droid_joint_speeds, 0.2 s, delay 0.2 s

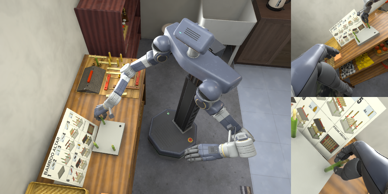R joints 30 51 -67 83 15 -85 64, 596 -175 125, 2 2 -100, 90 -44 0, 9, tips 15 36 124, 24 59 125, 6 60 125, -10 42 59, -21 41 53. L joints 100 70 -38 101 113 -104 -31, 312 409 395, 19 -15 -97, -77 60 -24, 96, tips 15 12 123, 21 -106 124, 4 -106 125, -13 -107 122, -28 -104 102. Torso joints 624. Base. Camera 683 496 1374, -30 -44 -85, -83 56 0

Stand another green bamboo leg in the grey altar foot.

[0.01, -0.01, 0.00, 0.00, 0.00, 0.01, 0.00, 1.00, 0.004, 0.017, -0.004, 0.001, -0.008, -0.004, 0.000, -0.006, -0.002, -0.005, 0.005, -0.009, -0.001, 0.001, -0.006, 0.00, 0.00, 0.00, 0.00, 0.00, 0.00, 0.00, 0.00, 0.000, 0.000, 0.000, 0.000, 0.000, 0.000, 0.000, 0.000, 0.000, 0.000, 0.000, 0.000, 0.000, 0.000, 0.000, 0.000, 0.000, 0.000, 0.00]
